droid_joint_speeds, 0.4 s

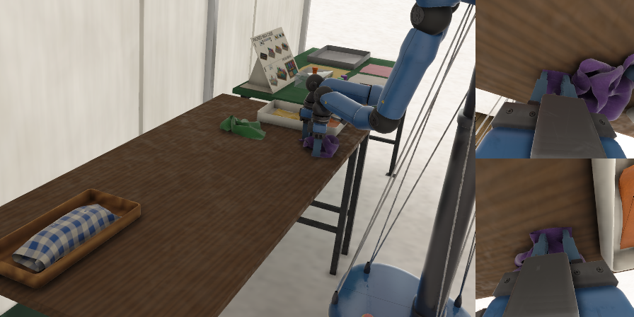R joints -6 9 85 0 -94 18, 486 -174 815, 0 1 -100, -21 -98 0, 32. L joints -37 10 83 0 -93 51, 412 -40 813, 0 0 -100, 24 -97 0, 30. Torso joints 743. Base. Camera -43 1965 1632, 33 -86 -40, -92 -39 7

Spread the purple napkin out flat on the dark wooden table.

[-0.02, 0.00, 0.00, 0.01, 0.01, 0.02, 0.83, -0.02, 0.02, -0.02, -0.01, 0.02, 0.02, 0.89, 0.000, 0.000, 0.000, 0.000]
